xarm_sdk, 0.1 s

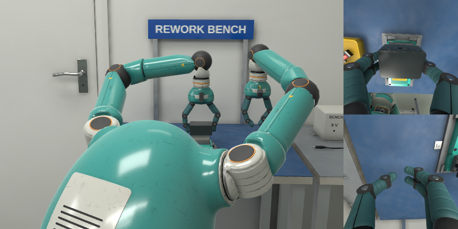R 602 -33 913, 1 1 -100, -55 84 0, 14, tips 0 -16 145, 12 15 147, -12 15 147. L 503 132 889, 1 0 -100, 54 -84 1, 72, tips 0 45 146, 12 -43 146, -12 -43 147. Base. Camera -773 -641 1309, 79 56 -24, 58 -82 0
right.set_servo_cartesian([602.5, -33.0, 913.0, 179.9, 0.5, -147.0])
right.set_gripper_position(96)
right.move_thumb(0.0, -16.5, 145.3)
right.move_index(11.5, 14.8, 146.6)
right.move_middle(-11.5, 14.8, 146.6)
left.set_servo_cartesian([502.8, 131.8, 888.8, 179.6, -0.4, 33.0])
left.set_gripper_position(482)
left.move_thumb(0.0, 45.5, 145.5)
left.move_index(11.5, -43.1, 146.4)
left.move_middle(-11.5, -43.2, 146.7)
base.move(0.0, 0.0, 0.0)

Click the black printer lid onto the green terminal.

right.set_servo_cartesian([603.0, -32.8, 912.5, 179.9, 0.5, -147.0])
right.set_gripper_position(99)
right.move_thumb(0.0, -16.7, 145.4)
right.move_index(11.5, 15.0, 146.6)
right.move_middle(-11.5, 15.0, 146.6)
left.set_servo_cartesian([502.7, 131.7, 873.8, 179.6, 0.0, 33.0])
left.set_gripper_position(384)
left.move_thumb(0.0, 13.4, 138.7)
left.move_index(11.5, -15.1, 141.5)
left.move_middle(-11.5, -15.2, 141.7)
